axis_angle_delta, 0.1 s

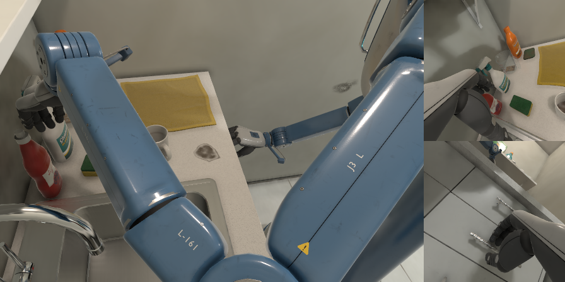R 550 39 43, 58 56 -59, 43 41 80, 30, tips 21 41 177, 30 92 178, 6 92 178, -18 93 173, -39 96 155. L 673 535 501, 0 0 -100, -100 0 0, 136, tips 21 15 175, 30 -148 177, 6 -149 178, -18 -150 173, -40 -147 146. Camera 138 781 989, 37 -59 -71, -83 -56 3

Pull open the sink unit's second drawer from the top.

right position: 0.4 0.5 -0.5; rotation: -0.81 0.59 0.00 0.3; gripper: 3.0; thumb: 0.0 0.0 0.0; index: 0.0 0.0 0.1; middle: 0.0 0.0 0.0; little: 0.0 0.0 0.0
left position: 0.0 0.0 0.0; rotation: 0.60 -0.79 0.09 0.1
